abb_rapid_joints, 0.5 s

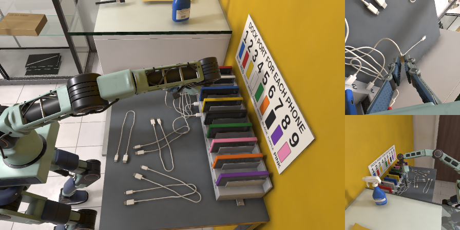R joints 11 56 39 49 5 94 -48, 587 192 107, -34 51 -79, -80 28 53, 11. Torso joints 266. Base. Camera 502 -477 802, 9 61 -79, 99 -10 4
MoveAbsJ [11.0,55.7,38.5,49.0,5.0,94.4,-47.9], vmax, fine, tool0;
g_MoveTo 10.8;
Set_torso [266.2];
Set_base [0.0,0.0,0.0];

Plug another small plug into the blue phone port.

MoveAbsJ [21.8,58.9,41.2,55.3,18.3,85.5,-30.7], vmax, fine, tool0;
g_MoveTo 0.0;
Set_base [0.2,0.0,0.0];
